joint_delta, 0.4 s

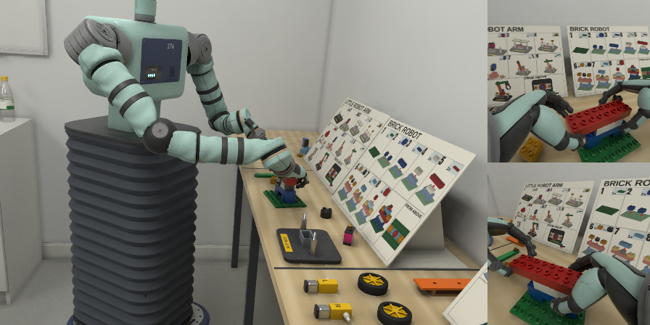R joints 48 7 -33 56 93 -67 11, 500 82 60, -44 47 -77, 74 68 0, 46, tips 13 10 105, 18 68 106, 4 69 105. L joints 7 30 -34 123 10 -81 130, 437 150 81, 46 -50 -73, -73 -68 0, 41, tips 13 -13 105, 18 -66 105, 3 -67 105. Torso joints 300. Base. Camera 940 -1051 464, -45 85 -28, 88 48 7

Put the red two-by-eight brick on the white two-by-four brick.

R500500500500500500500485t500507500i500491500m500492500 L500500500500500500500485t500492500i500506500m500508500 B500500500
